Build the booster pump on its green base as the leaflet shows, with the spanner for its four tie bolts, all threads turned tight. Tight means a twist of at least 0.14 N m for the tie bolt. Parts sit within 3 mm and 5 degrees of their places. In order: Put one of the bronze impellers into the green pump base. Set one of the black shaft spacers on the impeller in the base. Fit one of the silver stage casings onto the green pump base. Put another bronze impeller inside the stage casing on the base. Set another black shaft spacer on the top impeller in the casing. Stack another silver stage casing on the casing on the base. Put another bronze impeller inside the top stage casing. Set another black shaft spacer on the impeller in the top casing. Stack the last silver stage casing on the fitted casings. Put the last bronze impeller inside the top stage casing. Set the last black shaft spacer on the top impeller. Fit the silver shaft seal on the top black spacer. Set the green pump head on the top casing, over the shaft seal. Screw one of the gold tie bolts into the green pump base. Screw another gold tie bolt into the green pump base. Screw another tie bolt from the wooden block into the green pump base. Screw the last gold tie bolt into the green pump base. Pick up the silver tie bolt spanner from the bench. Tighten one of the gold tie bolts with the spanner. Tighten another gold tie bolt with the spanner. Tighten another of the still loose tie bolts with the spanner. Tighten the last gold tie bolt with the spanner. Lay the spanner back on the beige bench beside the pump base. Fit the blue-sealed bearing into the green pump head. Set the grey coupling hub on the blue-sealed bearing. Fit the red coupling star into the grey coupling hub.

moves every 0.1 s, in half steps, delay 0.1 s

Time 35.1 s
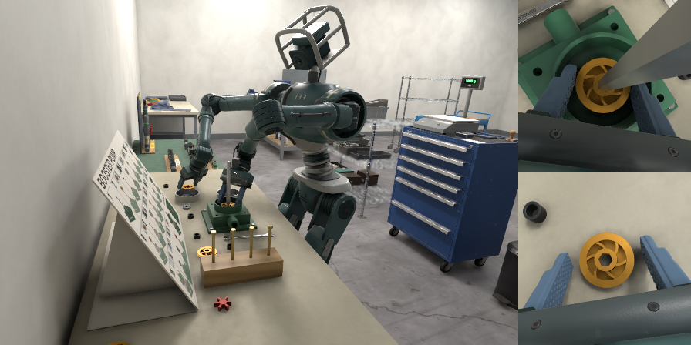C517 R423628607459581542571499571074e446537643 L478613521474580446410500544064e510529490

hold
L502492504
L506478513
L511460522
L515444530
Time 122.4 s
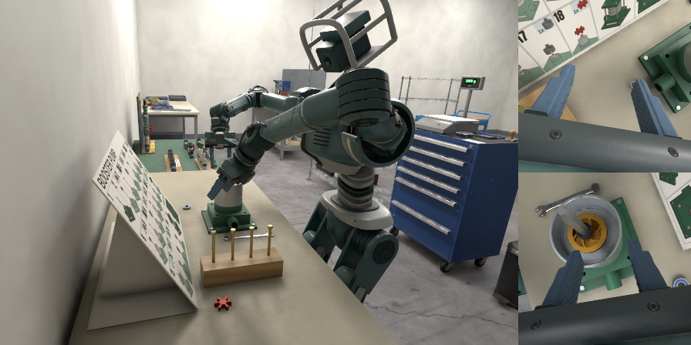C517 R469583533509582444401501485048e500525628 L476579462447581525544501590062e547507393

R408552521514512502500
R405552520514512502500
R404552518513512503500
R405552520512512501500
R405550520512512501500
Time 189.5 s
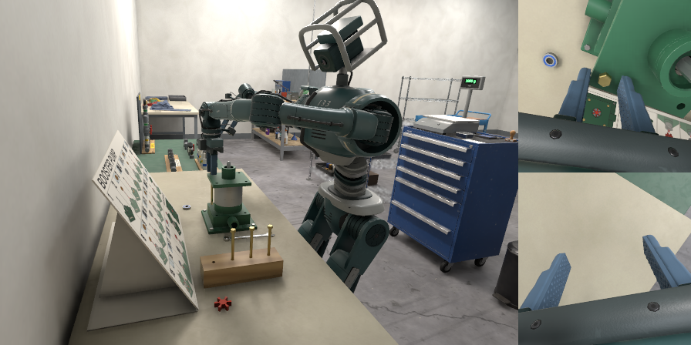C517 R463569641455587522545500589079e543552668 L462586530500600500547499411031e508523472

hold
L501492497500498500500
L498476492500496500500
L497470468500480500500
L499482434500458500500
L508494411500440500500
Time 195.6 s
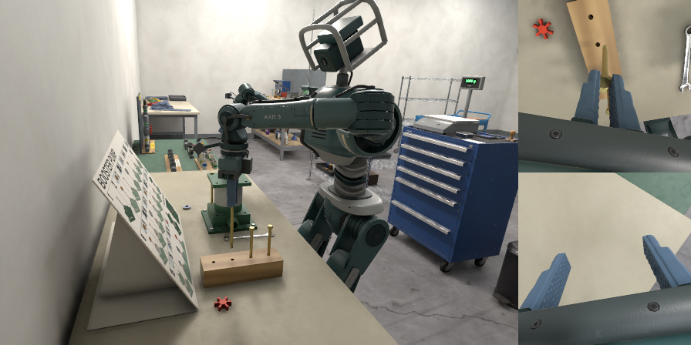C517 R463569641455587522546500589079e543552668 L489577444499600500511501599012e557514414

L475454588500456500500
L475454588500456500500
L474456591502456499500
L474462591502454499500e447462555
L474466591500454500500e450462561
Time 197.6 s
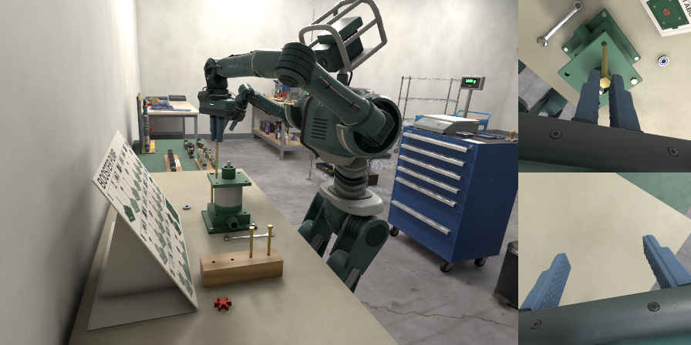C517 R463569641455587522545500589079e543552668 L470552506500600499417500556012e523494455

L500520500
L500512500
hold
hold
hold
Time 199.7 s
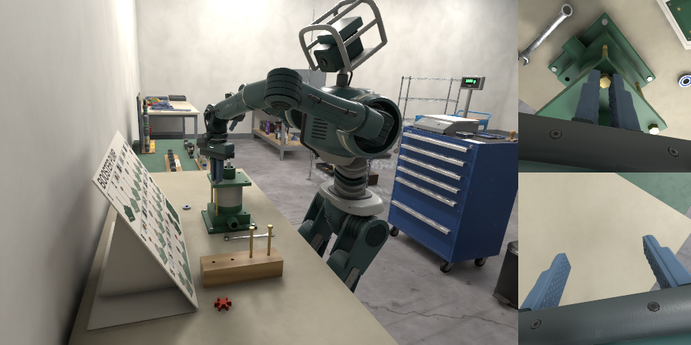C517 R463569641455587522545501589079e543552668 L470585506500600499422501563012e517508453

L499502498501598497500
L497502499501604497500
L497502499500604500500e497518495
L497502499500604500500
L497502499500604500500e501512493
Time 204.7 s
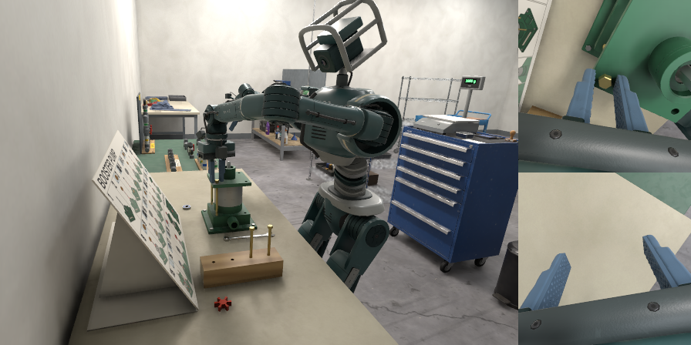C517 R463569641455587522545500589079e543552668 L470586506500600499578501562022e516516450

L500500500498396501500e502488504
L500500500500396500500
L500500500500396500500e503482505
L500500500500394500500
L500498500498394501500
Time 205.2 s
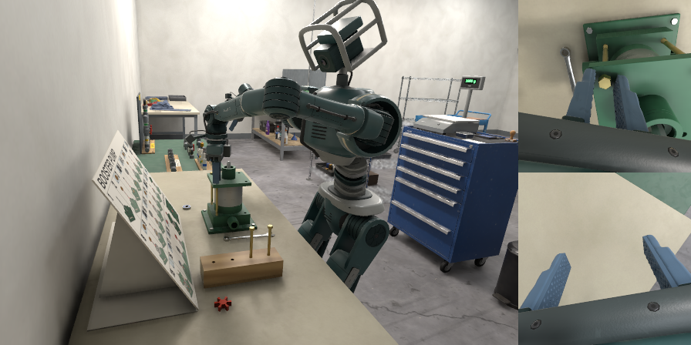C517 R463569641455587522546500589079e543552668 L470586506501600499492501600022e516512452

L500500500498394501500e504482507
L500500500499396503500
L500500500501398502500e504480507
L500500500500408500500
L500500500500424500500
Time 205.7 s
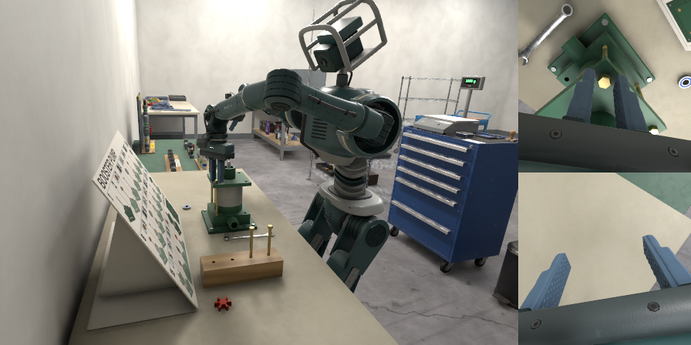C517 R463569641455587522545500589079e543552668 L470586506500600499413501550022e517508454

L500500500500456500500
hold
hold
hold
L500500500500500500478
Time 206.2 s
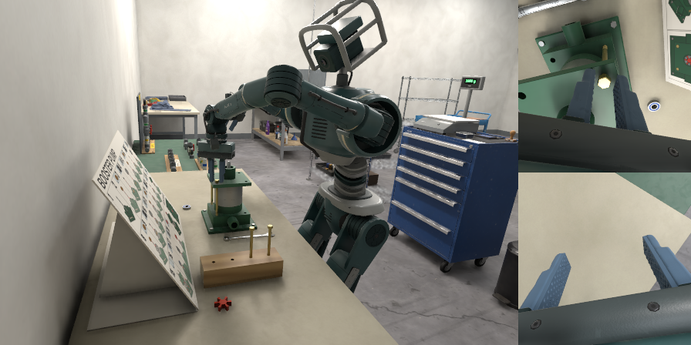C517 R463569641455587522545500589079e543552668 L470585506501600499401501516022e517506455

hold
hold
hold
L500500500500516500500
L500500500500546500500e501502497
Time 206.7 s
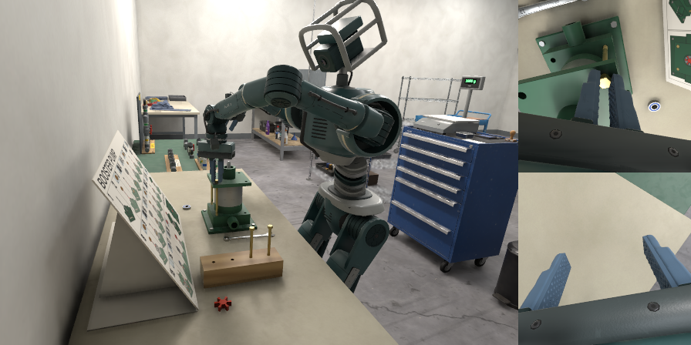C517 R463569641455587522545500589079e543552668 L470585506501600499401501516012e517506455

L500500500500574500500
L500500500500592500500
L500500500502600499500e499518489
L500500500502604499500
L500500500502604499500
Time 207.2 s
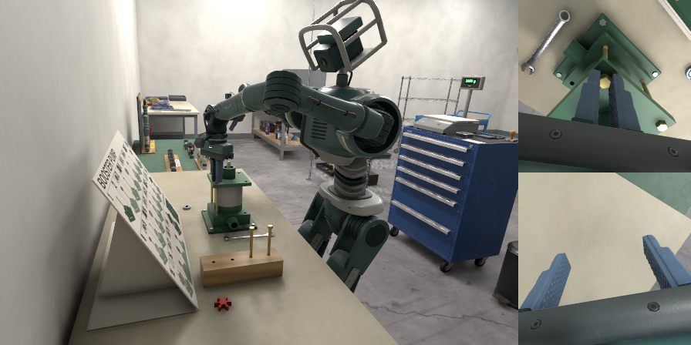C517 R463569641455587522545500589079e543552668 L470586506500600498433501575012e517509453

L500500500502604499500e498514492
L500500500502604499500
L500500500502604499500
L500500500502604499500e499516494
L500500500502604499500
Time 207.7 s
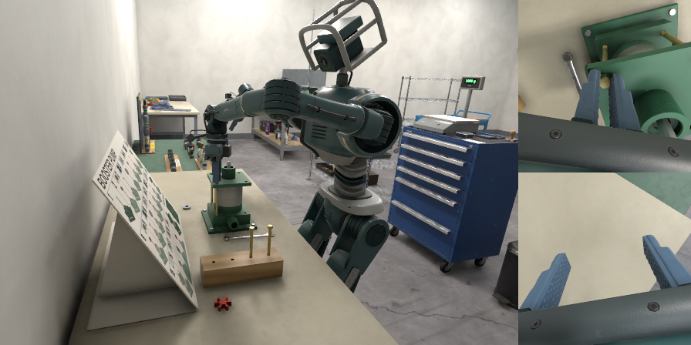C517 R463569641455587522546501589079e543552668 L470586506500600499524501597012e516514451

L500500500500604500500e500510496
L499500498500606500500
L499500498502606499500
L499500498502604499500e500510496
L499500498500604500500
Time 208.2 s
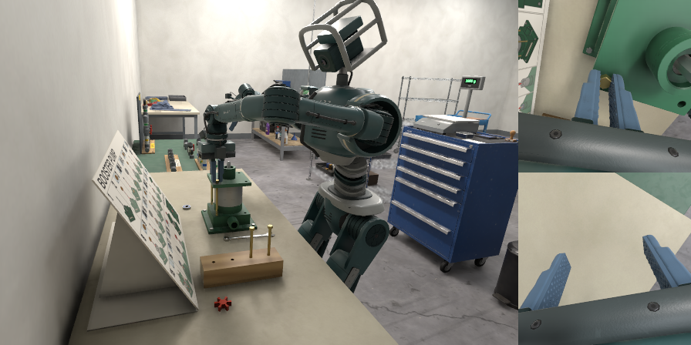C517 R463569641455587522545501589079e543552668 L470586506500600499594500534012e516518449

L499500498500606500500
L499498498500604500500e499510498
L499498498500604500500
L499498498500606500500e498506501
L499498498500606500500
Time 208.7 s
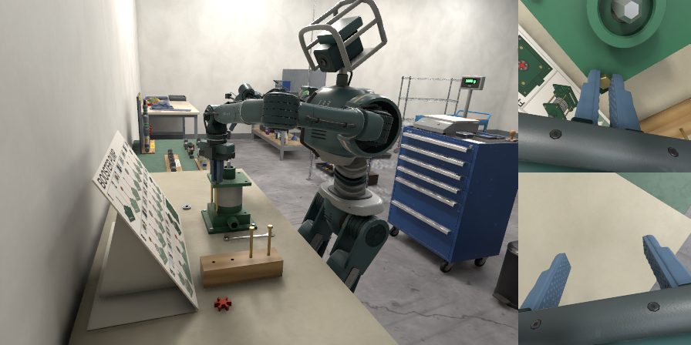C517 R463569641455587522545500589079e543552668 L470586506500600499582499442012e516521449

L499498498500604500500e501504497
L499498498502604499500
L499498498502606499500
L499498498500606500500e500502500
L497498499500598500500
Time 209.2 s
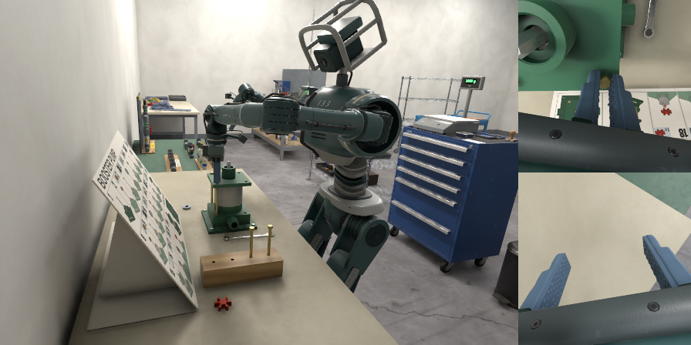C517 R463569641455587522545500589079e543552668 L470586506501600499498499400012e516523448

L497498499500584500500
L498498501500560500500
L498498501500528500500
hold
hold
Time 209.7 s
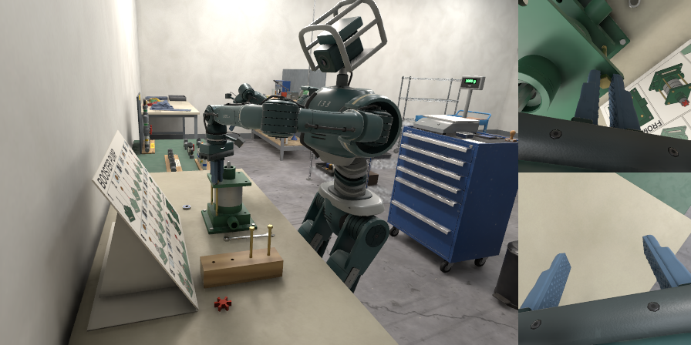C517 R463569641455587522545500589079e543552668 L470586506501600498438499421012e516525448

L500498500500500500510
hold
L500500500
hold
L500500500500494500500
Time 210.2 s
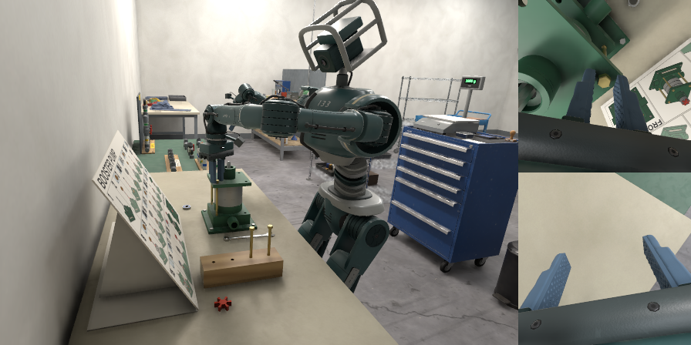C517 R463569641455587522545500589079e543552668 L470586506501600498438499422022e516524448

L500500500500470500500
L500500500500440500500e502490499
L500500500500416500500
L501500502500402500500
L501500502500396500500e499494503
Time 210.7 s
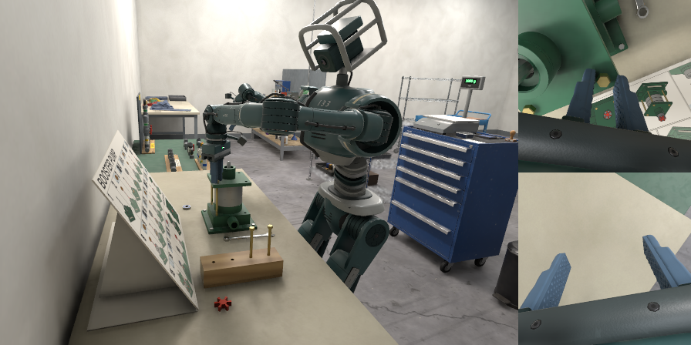C517 R463569641455587522546500589079e543552668 L470586506501600499473499404022e516523448

L500500500498394501500
L500500500498396501500e501488502
L500500500500396500500
L500500500500394500500e501488502
L500500500498394501500
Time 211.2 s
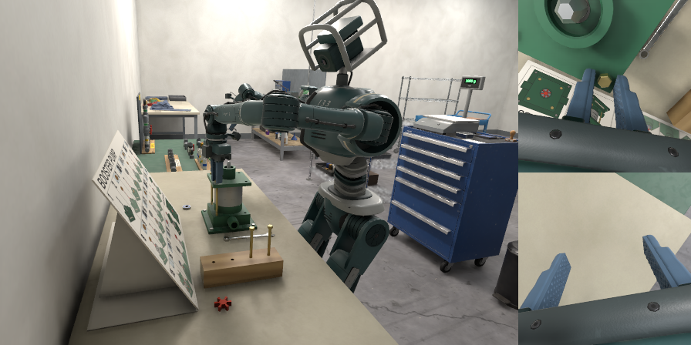C517 R463569641455587522545500589079e543552668 L470586506500600499564499423022e516521449

L500500500498396501500
L500500500500396500500e501492502
L500500500500394500500
L500500500500394500500e502484504
L500500500500394500500
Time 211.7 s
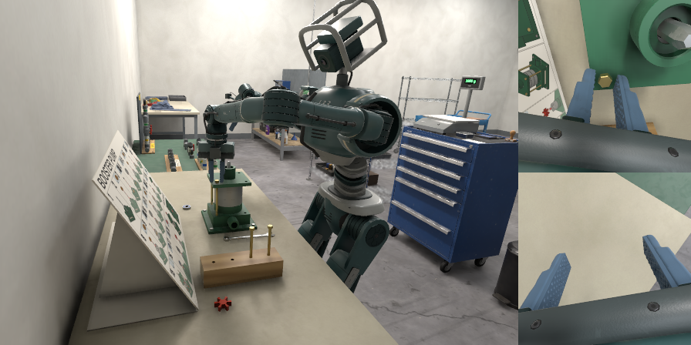C517 R463569641455587522545500589079e543552668 L470586506500600499599500510022e516519449

L500500500500396500500
L500500500500396500500e499486507
L500500500498396501500
L500500500498396501500
L500500500500394500500e501486506
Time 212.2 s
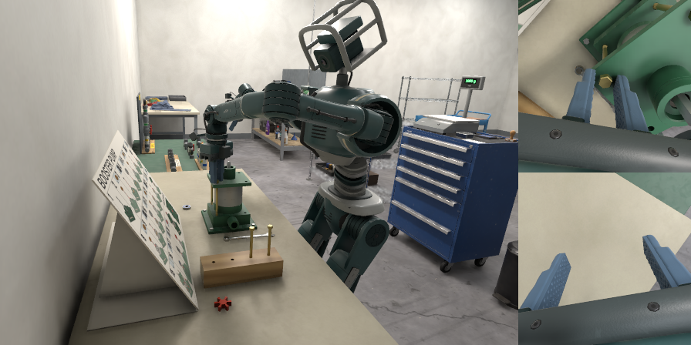C517 R463569641455587522545500589079e543552668 L470586506500600499547501588022e516515450

L500500500500394500500
L500500500500396500500
L500500500500396500500e502482508
L500500500500394500500
L500500500498396501500
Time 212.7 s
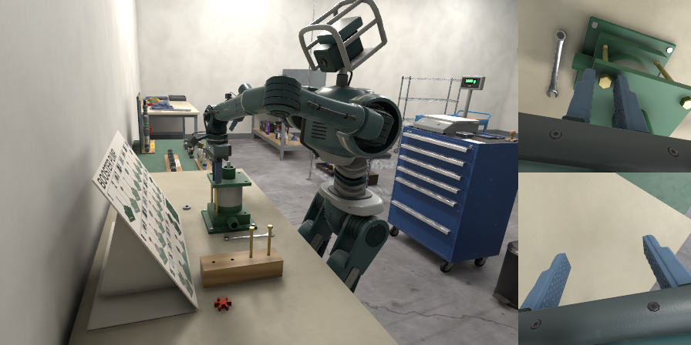C517 R463569641455587522546500589079e543552668 L470586506500600499453501588022e517511452

L500500500498396501500e503480510
L500500500500408500500
L500498500500424500500
L500500500500456500500
L500500500
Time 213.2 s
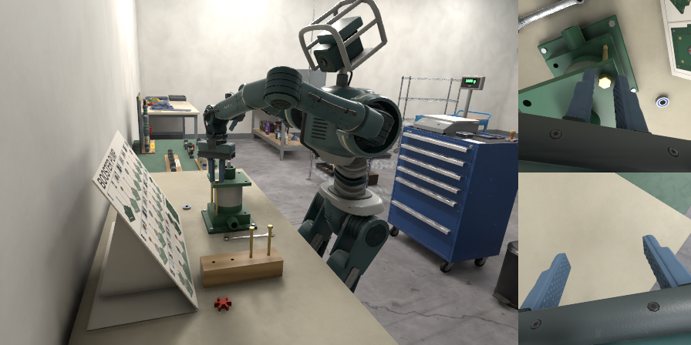C517 R463569641455587522545500589079e543552668 L470586506501600499402501521022e517507454

hold
hold
L500500500500500500478
hold
hold
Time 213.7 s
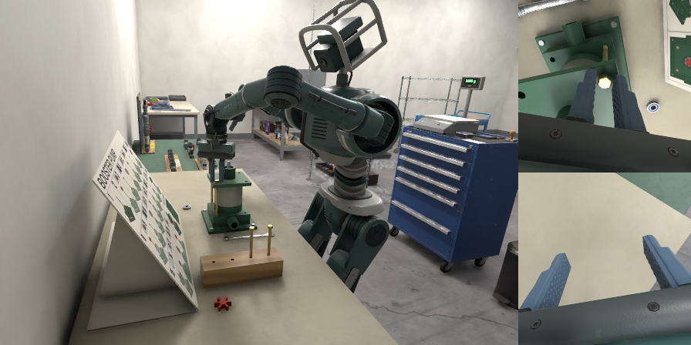C517 R463569641455587522545500589079e543552668 L470586506501600499401501514015e517507454

hold
L500500500500506500500
L500500500500530500500
L500500500500560500500e500506496
L500500500500584500500
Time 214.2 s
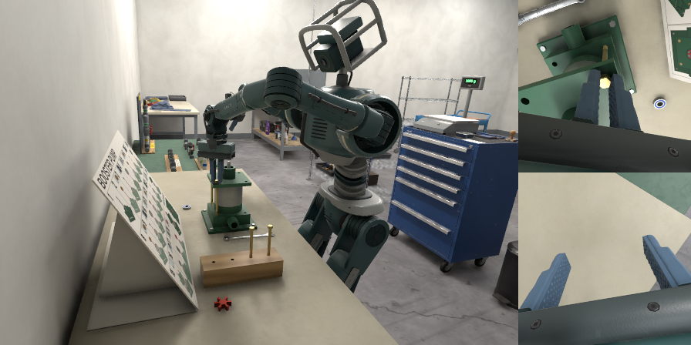C517 R463569641455587522545500589079e543552668 L470586506500600499404501529012e517507454

L500500500502598499500
L500500500502604499500e498516492
L500500500502604499500
L500500500502604499500
L500500500502606499500e500514491
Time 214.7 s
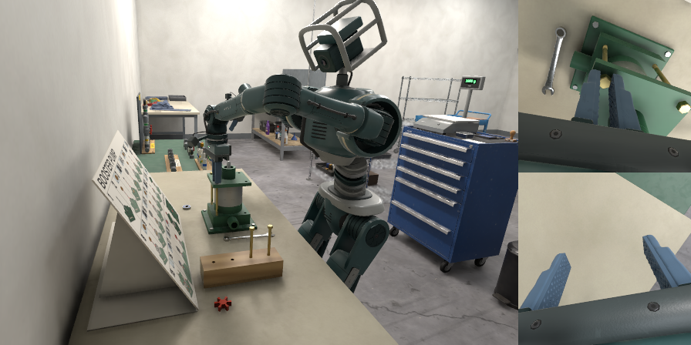C517 R463569641455587522545500589079e543552668 L470586506500600499465501594012e517511452

L500500500502606499500
L502500499500604500500
L502500499502604499500e498512496
L502500499502604499500
L502500499500606500500
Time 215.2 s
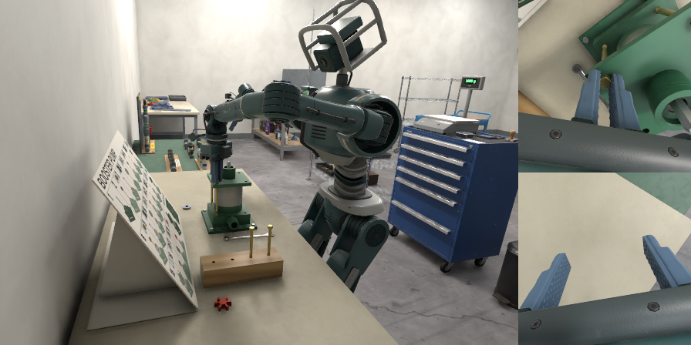C517 R463569641455587522545500589079e543552668 L470586506500600499558501581012e516515450

L499500498500604500500e497512499
L499500498502604499500
L499500498502604499500
L499500498502606499500e499508498
L499500498500606500500
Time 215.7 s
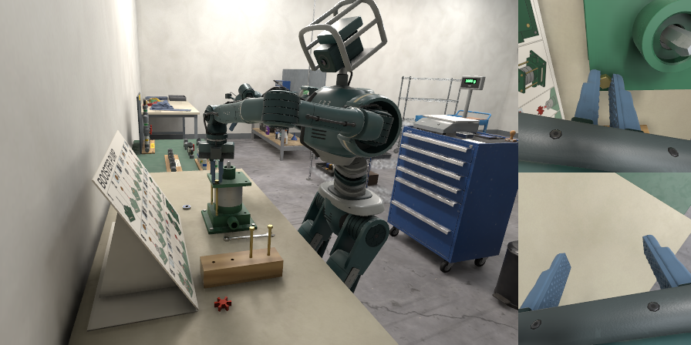C517 R463569641455587522545500589079e543552668 L470586506500600499600500497012e516519449

L499500498500606500500
L499498498500604500500e499510498
L499498498500604500500
L499498498500604500500e498506501
L499498498500606500500
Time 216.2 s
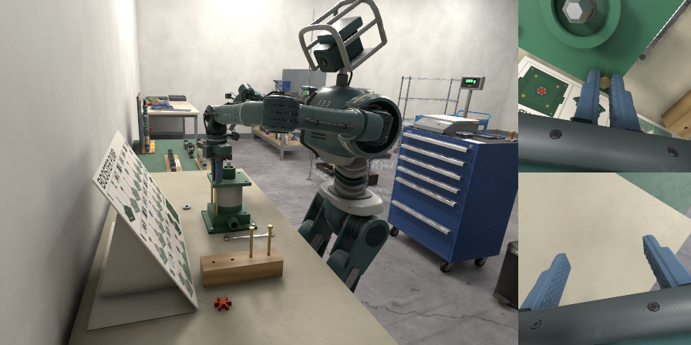C517 R463569641455587522545500589079e543552668 L470586506501600499553499415012e516522449

L499498498502604499500e501504497
L499498498502606499500
L499498498500604500500
L499498498500592500500e500502500
L498498501500574500500
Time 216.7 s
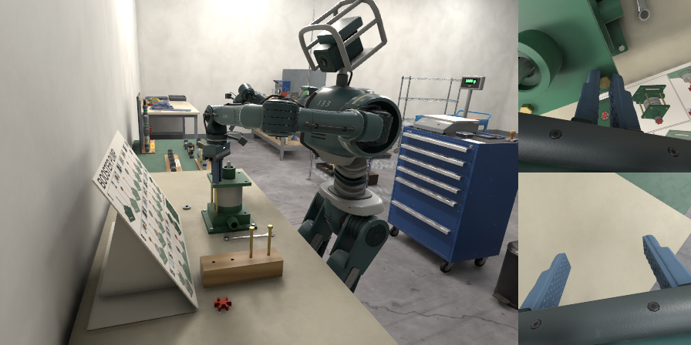C517 R463569641455587522545500589079e543552668 L470586506501600498461499408012e516524448

L498498501500544500500
hold
hold
hold
L500498500500500500510
hold
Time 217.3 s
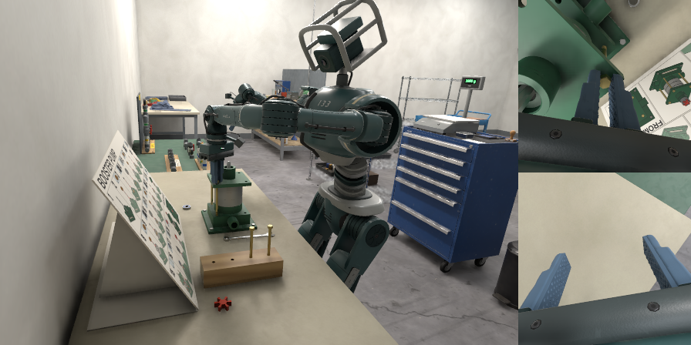C517 R463569641455587522545500589079e543552668 L470586506500600498438499422012e516524448

hold
hold
L500502500500482500500
L500502500500454500500
L500500500500428500500e502492499
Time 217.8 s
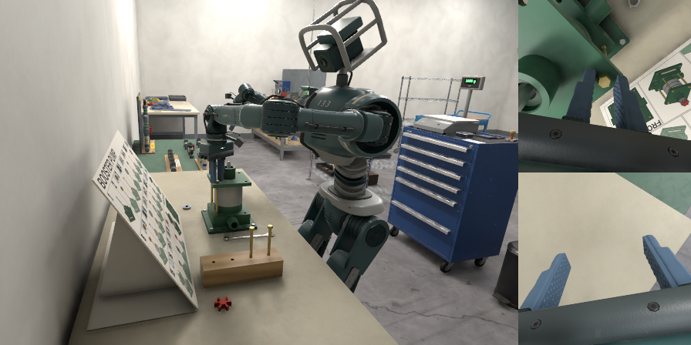C517 R463569641455587522545500589079e543552668 L470586506500600498441499419022e516524448

L500500500500408500500
L500500500500398500500
L500500500500396500500e499492503
L500500500498394501500
L500500500498394501500
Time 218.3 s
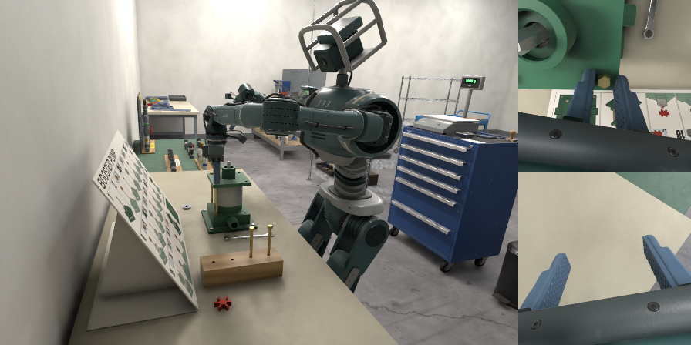C517 R463569641455587522545500589079e543552668 L470586506501600499520499402022e516523448

L501500502500394500500e501490502
L500500500500394500500
L500500500498396501500
L500500500498394501500e500488504
L500500500500396500500
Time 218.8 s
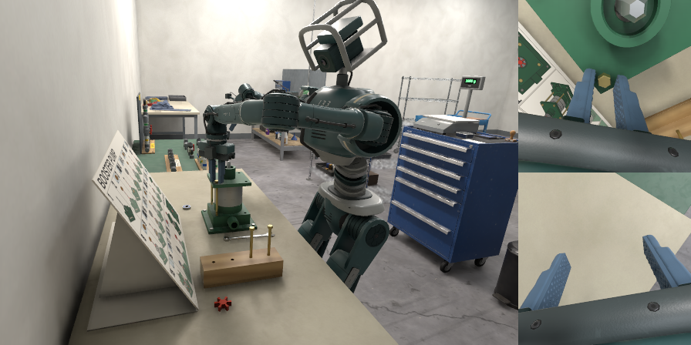C517 R463569641455587522546500589079e543552668 L470586506500600499593499462022e516521449

L500500500500396500500e500486504
L500500500500396500500
L500500500500394500500
L500500500500394500500e502486504
L500500500498396501500
